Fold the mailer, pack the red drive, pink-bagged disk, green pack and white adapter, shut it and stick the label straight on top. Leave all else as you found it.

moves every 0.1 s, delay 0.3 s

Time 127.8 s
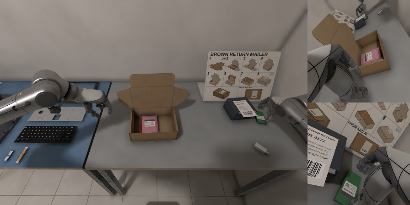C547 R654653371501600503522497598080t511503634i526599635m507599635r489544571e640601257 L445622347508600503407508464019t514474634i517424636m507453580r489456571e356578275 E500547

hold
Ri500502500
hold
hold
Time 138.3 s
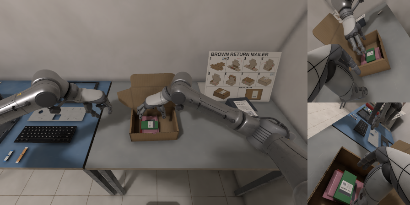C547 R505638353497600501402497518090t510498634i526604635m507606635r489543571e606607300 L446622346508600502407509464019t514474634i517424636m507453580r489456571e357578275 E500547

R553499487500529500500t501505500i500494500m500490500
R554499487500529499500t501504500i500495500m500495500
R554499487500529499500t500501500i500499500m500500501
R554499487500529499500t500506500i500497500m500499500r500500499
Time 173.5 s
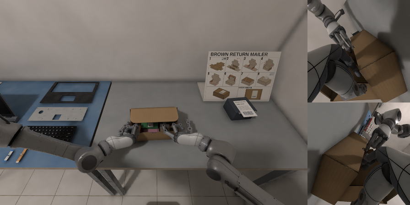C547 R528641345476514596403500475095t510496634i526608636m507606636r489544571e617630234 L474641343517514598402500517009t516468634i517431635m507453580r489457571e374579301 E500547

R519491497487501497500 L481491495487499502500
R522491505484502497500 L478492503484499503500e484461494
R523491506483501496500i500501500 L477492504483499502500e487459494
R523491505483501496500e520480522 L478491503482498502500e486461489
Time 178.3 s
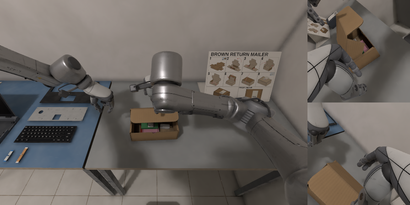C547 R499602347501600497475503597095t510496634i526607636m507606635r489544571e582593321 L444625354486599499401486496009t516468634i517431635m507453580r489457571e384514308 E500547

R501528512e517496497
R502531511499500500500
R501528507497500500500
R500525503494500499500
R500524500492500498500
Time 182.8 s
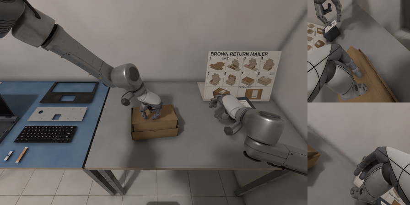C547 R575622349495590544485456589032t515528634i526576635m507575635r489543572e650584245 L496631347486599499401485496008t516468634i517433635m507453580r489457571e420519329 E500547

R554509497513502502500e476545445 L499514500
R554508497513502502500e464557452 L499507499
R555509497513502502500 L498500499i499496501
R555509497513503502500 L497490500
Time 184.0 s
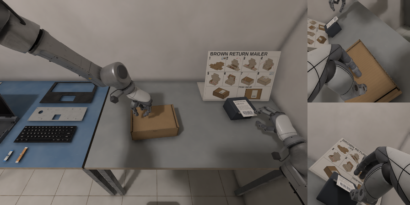C547 R626638351492564576494423564034t514526634i526576635m507576635r489543571e616628214 L482629356486599500401486496009t516468634i516431635m507453580r489457571e407520325 E500547

hold
hold
hold
hold
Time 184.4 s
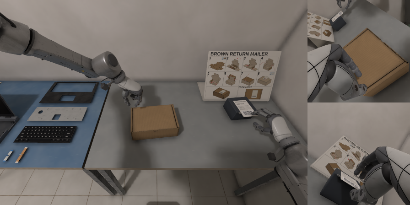C547 R626640352493564576494423564034t514526634i526576635m507576635r489543571e615628214 L474629367486599499401486496009t516468634i516432635m507453580r489457571e404523325 E500547

hold
R498499500
L498499499
R498498499
hold
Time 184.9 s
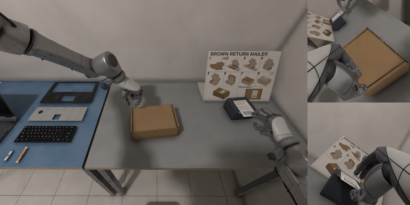C547 R626640352493564576494423564034t514526634i526576635m507576635r489543571e615628214 L474629367486599499401486496009t516468634i516432635m507453580r489457571e404523325 E500547

R499499499 L499500499
Rt500502500
R500502504t501505500i500496500m500496500
R502506511t501506500i500495500m500495500
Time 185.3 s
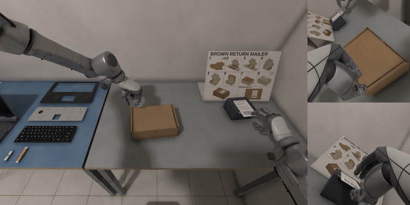C547 R626640352493564576494423564034t514526634i526576635m507576635r489543571e615628214 L474628367486599499401486496009t516468634i516432635m507453580r489457571e404523325 E500547

R501507514t501505500m500495500
R499505514t501504500i500495500m500495500e496505518
R498503512t501504500i500495500m500495500e497504515
R498500509t501504500i500495500m500495500e499502512
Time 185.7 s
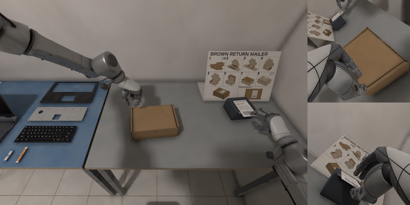C547 R626642355493564576494423564025t515531634i526572635m507572635r489543571e615630219 L474629368486599499401486496009t516468634i516432635m507453580r489457571e404523325 E500547

R499499504t501504500i500495500m500495500e500501507
Rt501504500i500495500m500495500
R499499499t501504500i500495500m500495500
Rt501504500i500495500m500495500
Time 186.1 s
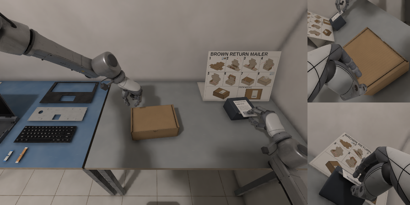C547 R626644360493564576494423564014t516536634i526566635m507566635r489543571e614631223 L474629367486599499401486496009t516468634i516432635m507453580r489457571e404523325 E500547

Rt501504500i500495500m500495500
Rt501504500i500494500m500495500
Rt501505500m500500499
Rt500503499i499498499m500498499
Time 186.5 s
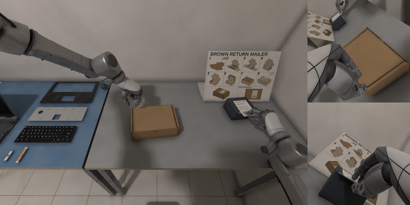C547 R626644360493564576494423564004t517540634i526560636m507560636r489543571e614631223 L474629367486599499401486496009t516468634i516432635m507453580r489457571e404523325 E500547

Rt501509497i499497498m500496498r500500498
Rt501509497i499496498r500500497
Rt501509497r500500497
Rt501508497m499496498r500500497
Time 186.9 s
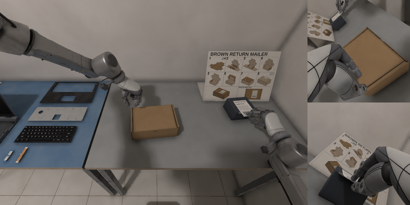C547 R626644360493564576494423564002t517540635i526558636m507559635r489543571e614631223 L474629367486599499401486496009t516468634i516432635m507453580r489457571e404524325 E500547

Rt501508497m499495498r500501497
Rt501509497i499496498
R499496500t501510497i499495498m500495498r500501498
R499490501t501512496m500494497r500501497
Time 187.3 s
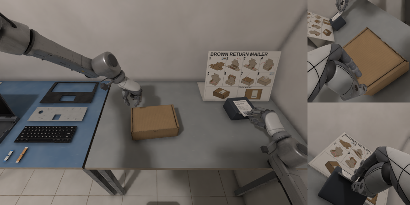C547 R626644360493564576494423564001t517541634i526557635m507558635r489544567e614631223 L474629367486599499401486496009t516468634i516432635m507453580r489457571e404524325 E500547

R498484502t501512496i498495498
R498478503t501511496i498494498m499494497r500501497
R498472502t500511496i498493497
R499469501t500511496m499494497r500501498
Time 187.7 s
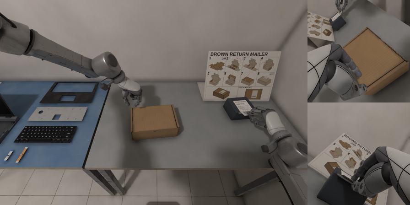C547 R626641361493564576494423564000t517543634i526557635m507557635r489545564e617629223 L474629367486599499401486496009t516468634i516432635m507453580r489457571e404524325 E500547

R500466498t500510497
R500464494t500510497r500501499
R500463487t500511497
R501462480t500511496
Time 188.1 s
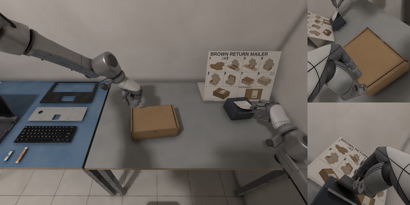C547 R626629362493564576494423564000t518544633i525556635m506556634r489546561e627620222 L474629367486599499401486496009t516468634i516432635m507453580r489457571e404523325 E500547

R500472483t500510496
Rt499510496
R499498499t499510496
Rt499510496r500500499
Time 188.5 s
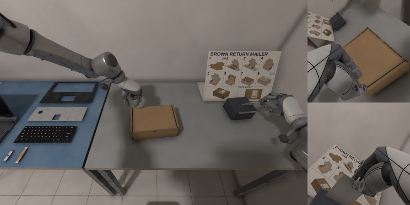C547 R626614356493565576494424564000t518544634i525556635m506556634r489547561e636608216 L474629367486599499401486496009t516468634i516432635m507453580r489457571e404524325 E500547

Rt499510496
Rt499510497m500495498
R499498498t499510497
R500498497t499511496
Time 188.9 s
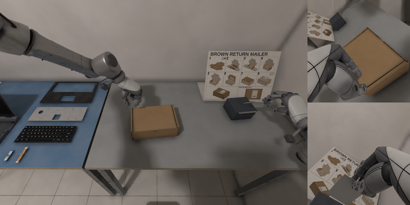C547 R626613356493564576494423564000t518544633i525556635m506556634r489547560e636608215 L474629367486599499401486496009t516468634i516432635m507453580r489457571e404524325 E500547

Rt499511496
Rt498510496
Rt498510496
Rt498510496
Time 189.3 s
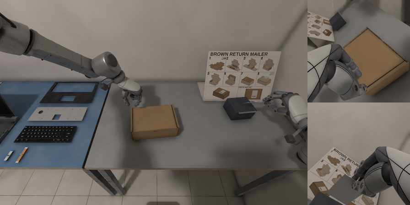C547 R627613355493564576494423564000t517544634i525556635m507556635r489547560e636608215 L474629367486599499401486496009t516468634i516432635m507453580r489457571e404524325 E500547

R492499499t498510496 L500499499500499499500
R471499499t498510496 L500498501500496499500
R452498499501500500500t498510496 L500498502500494500500
R445498499t498510497e499504511
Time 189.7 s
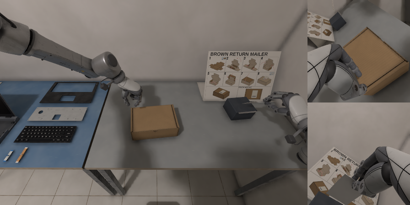C547 R626613355493564576494423564000t517544633i525556635m507556635r489547560e636608215 L474629367486599499401486496009t516468634i516432635m507453580r489457571e404524325 E500547

R444499499501499500500t498510497e500503515
R444499499502499500500t498510496e499505519
R444499499t497510496e497509523
R445499499t497510496e494512526
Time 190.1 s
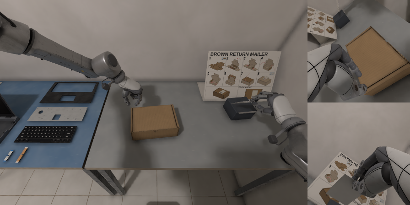C547 R606613355493564577494423563000t517544633i525556635m507556635r489547560e636609219 L474629368486599498401486490009t516468634i516432635m507453580r489457571e404523325 E500547

R445499499501499500500t497510496e490515529
R445499499t497510496e484519530
R445499499501499500500t497510496e479523531
R444498499t497510496e474525532
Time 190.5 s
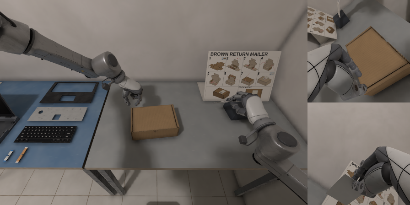C547 R582613356493562578494422562000t517544633i525556635m507556635r489547560e633615229 L474629368486599498401486490009t516468634i516432635m507453580r489457571e404523325 E500547

R445499499501499500500t497510496i499495498e469526532
R445499499t497510496e464526530
R445499499501500501500t497510497e460525529
R445499499501500501500t496510497e457522527
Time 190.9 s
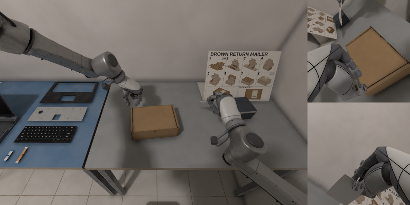C547 R558613356493560579494420560000t517543633i525556634m507556635r489547560e621626242 L475628368486599498401486490009t516468634i516432635m507453580r489457571e405523325 E500547

R445499499501499500500t496510497e455520524
R445500499501499500500t496510496e454518522
R446503499501499500500t496510496e454515519
R448509499501499500500t496510496e455513514
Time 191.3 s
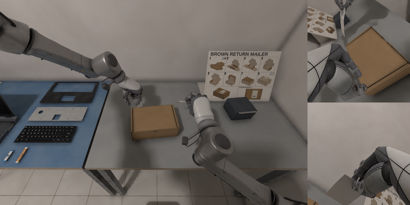C547 R534613356493559580495419559000t517543633i526556634m507556635r489547560e602637253 L475629368486599498401486490009t516468634i516432635m507453580r489457571e405523325 E500547

R455511499t496510497e463509509
R475507499t496510497
R494501499t496510497
Rt496510496
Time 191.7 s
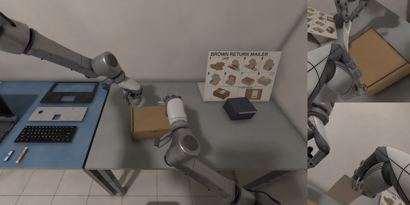C547 R510615356493558581494418558000t517543633i526556635m507556635r489547560e582643259 L475628368486599498401486490009t516468634i516432635m507453580r489457571e405523325 E500547

Rt496510496
Rt495510496
Rt495510497
R501500500t495510497 L501499499
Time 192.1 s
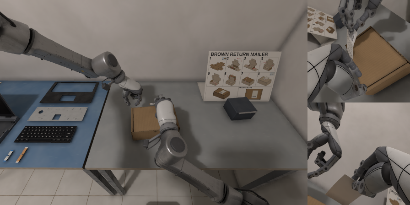C547 R506617356492558581494418558000t517544633i526556635m507556635r489547560e581643260 L475629368486599498401486490009t516468634i516432635m507453580r489457571e405523325 E500547

R502500500t495510496
Rt495510496i498494498m499495497
R501500499t495510496 L501499498
Rt495510497
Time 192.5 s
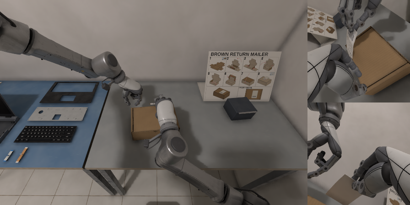C547 R507617357492558581494418558000t517544634i526556635m507556635r489547560e582643260 L475629368487599498401486490009t516468634i516432635m507453580r489457571e405523325 E500547

Rt495510497
R500503497t495510497
R499510494501499500500t495510496
R499512494501499499500t495511496 L508500500
